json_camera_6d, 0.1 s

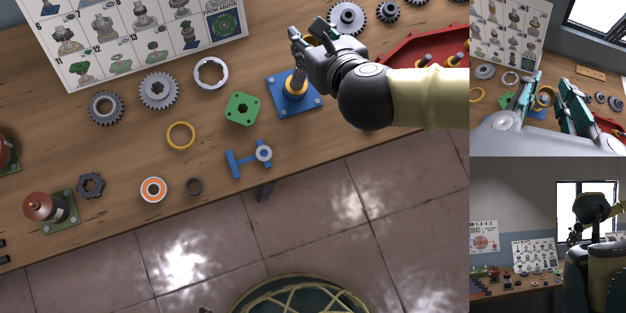R 125 -196 851, -23 -52 83, 94 -33 6, 34. Base. Camera 1822, 0 -20 -98
{"arm": {"position": [0.125, -0.196, 0.851], "rotation": [-0.242, -0.792, -0.560, 0.943, -0.327, 0.056], "gripper": 0.034}, "base": [0.000, 0.000, 0.000]}

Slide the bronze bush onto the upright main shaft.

{"arm": {"position": [0.126, -0.196, 0.854], "rotation": [-0.241, -0.793, -0.560, 0.943, -0.327, 0.057], "gripper": 0.000}, "base": [0.000, 0.000, 0.000]}
